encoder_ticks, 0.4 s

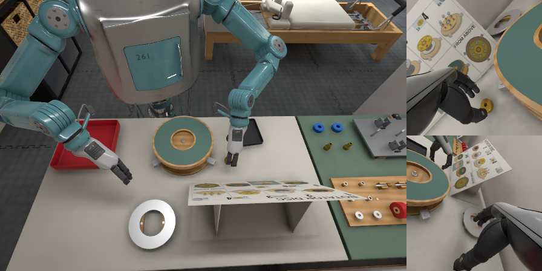R joints 33 54 -27 123 58 -75 11, 443 -238 140, -2 0 -100, 83 56 -2, 89, tips 15 -5 124, 21 99 125, 4 99 125. L joints 53 44 -68 107 37 -59 39, 495 148 47, 1 0 -100, -90 43 0, 36, tips 15 -21 124, 23 -73 126, 6 -72 125. Torso joints 348. Base. Camera 789 -115 736, -50 25 -83, 40 92 3
2420,2667,1736,3446,2713,1199,2176,89,15,-5,124,21,99,125,4,99,125,2655,2543,1274,3268,2468,1372,2487,36,15,-21,124,23,-73,126,6,-72,125,348,0,0,2048

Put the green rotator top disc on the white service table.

2526,2480,1602,3456,2557,1059,2318,89,15,-6,124,21,98,125,4,99,125,2763,2627,1290,3322,2705,1374,2280,36,15,-21,124,23,-73,126,6,-72,125,347,0,0,2048
